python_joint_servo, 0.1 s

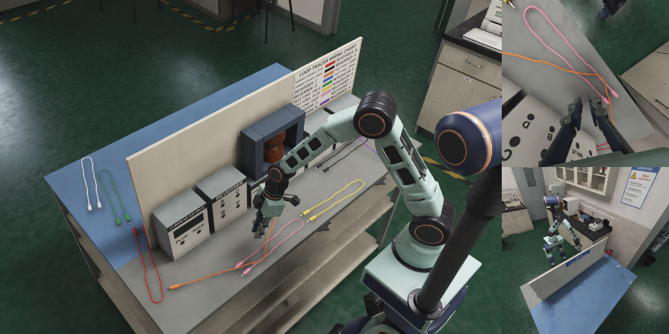R joints -23 31 3 115 21 23 -58, 458 251 921, 12 23 -97, -91 42 -1, 17. Torso joints 400. Base. Camera -190 854 2096, 53 -47 -70, -66 -75 0
arm.servo_j([-0.399, 0.546, 0.049, 2.013, 0.361, 0.397, -1.017])
arm.gripper.move(0.017)
torso.move(0.400)
base.move(0.000, 0.000, 0.000)

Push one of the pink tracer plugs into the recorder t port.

arm.servo_j([-0.415, 0.573, 0.109, 1.979, 0.340, 0.436, -1.144])
torso.move(0.399)
